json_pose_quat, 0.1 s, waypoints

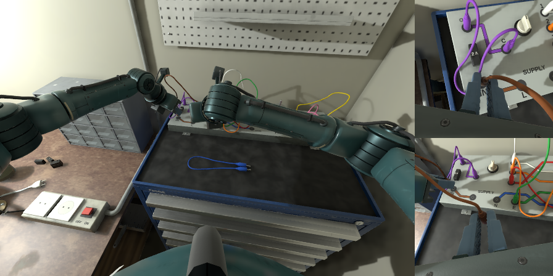R 558 1 1104, 74 15 -66, 19 -98 0, 11. L 689 118 1028, 47 -33 -82, -57 -82 0, 10. Base. Head 0 43. Camera 112 0 1426, 73 0 -68, 0 -100 0
{"right": {"position": [0.558, 0.001, 1.104], "rotation": [0.040, -0.906, -0.089, -0.412], "gripper": 0.011}, "left": {"position": [0.689, 0.118, 1.028], "rotation": [0.091, 0.909, -0.287, 0.289], "gripper": 0.010}, "base": [0.000, 0.000, 0.000], "head": [-0.001, 0.752]}

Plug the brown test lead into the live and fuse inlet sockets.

{"right": {"gripper": 0.000}, "left": {"position": [0.689, 0.117, 1.022], "rotation": [0.093, 0.908, -0.286, 0.291], "gripper": 0.000}, "base": [0.001, 0.000, 0.001], "head": [-0.012, 0.748]}
